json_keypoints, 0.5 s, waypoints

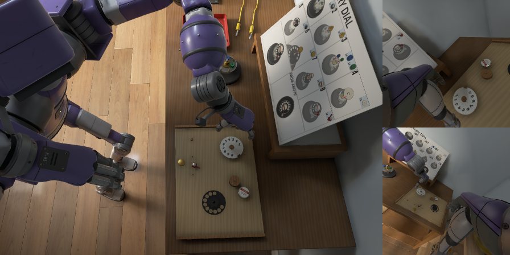R 311 -182 1202, 0 0 -100, 97 25 0, 96, tips 15 -12 123, 21 106 124, 4 106 125, -13 107 122. L 580 97 952, -1 1 -100, -100 -4 0, 59, tips 15 4 125, 15 -97 125, 6 -43 74, -10 -40 66. Base. Camera 531 -255 1732, -10 39 -92, 95 30 2
{"right": {"points": [310.9, -182.1, 1321.8, 254.5, -196.5, 1201.9, 366.8, -167.3, 1201.7], "thumb": [15.0, -12.0, 123.1], "index": [21.1, 105.6, 124.2], "middle": [4.0, 106.3, 125.3], "ring": [-12.5, 106.7, 121.6]}, "left": {"points": [580.1, 96.2, 1072.4, 539.9, 95.6, 952.6, 619.1, 98.6, 952.2], "thumb": [14.9, 3.9, 124.6], "index": [14.8, -97.4, 125.3], "middle": [6.1, -43.3, 74.0], "ring": [-10.0, -40.2, 66.1]}, "base": [0.0, 0.0, 0.000]}

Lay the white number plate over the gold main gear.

{"right": {"points": [311.0, -182.1, 1321.8, 254.6, -196.5, 1202.0, 366.9, -167.2, 1201.7], "thumb": [14.9, -12.0, 123.1]}, "left": {"points": [585.4, 76.1, 1052.9, 547.0, 80.6, 932.7, 625.0, 71.3, 933.1], "thumb": [15.0, 4.0, 124.6], "index": [14.8, -97.5, 125.2], "middle": [5.8, -43.9, 73.9], "ring": [-10.0, -40.2, 66.2]}, "base": [-0.1, 0.1, 0.000]}
